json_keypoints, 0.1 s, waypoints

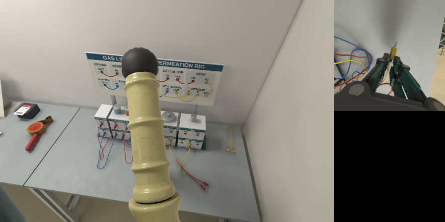R 592 -266 955, 5 4 -100, -65 76 0, 13. Camera -8 -194 1945, 69 -25 -68, -32 -95 3
{"arm": {"points": [586.6, -270.8, 1074.3, 603.0, -279.2, 954.6, 581.4, -253.7, 954.5]}}

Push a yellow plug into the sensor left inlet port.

{"arm": {"points": [570.6, -325.5, 1075.2, 582.0, -325.0, 955.4, 563.8, -316.6, 955.3]}}
